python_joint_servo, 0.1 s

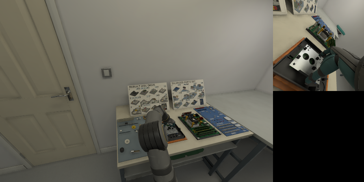R joints -24 36 -49 95 -13 51 86, 484 -205 44, 2 0 -100, -9 -100 0, 55, tips 12 -7 104, 13 85 105, 5 36 62. Torso joints 427. Base. Camera 30 142 629, 87 -16 -46, -18 -98 0
arm.servo_j([-0.423, 0.626, -0.855, 1.661, -0.221, 0.893, 1.507])
arm.gripper.move(0.055)
arm.move_thumb(0.012, -0.007, 0.104)
arm.move_index(0.013, 0.085, 0.105)
arm.move_middle(0.005, 0.036, 0.062)
torso.move(0.427)
base.move(0.000, 0.000, 0.000)

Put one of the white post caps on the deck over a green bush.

arm.servo_j([-0.428, 0.597, -0.866, 1.637, -0.230, 0.936, 1.488])
arm.move_thumb(0.012, -0.006, 0.105)
arm.move_middle(0.005, 0.037, 0.062)
